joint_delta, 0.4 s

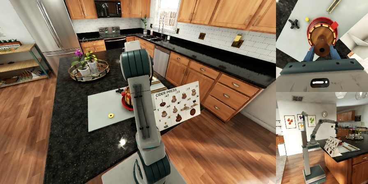R joints 9 27 -18 78 8 75 24, 575 -200 300, 1 0 -100, -78 -62 0, 50. Torso joints 614. Base. Head -31 41. Camera -4 106 718, 65 -39 -66, -51 -86 0

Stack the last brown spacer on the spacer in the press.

R499516505560507426494490
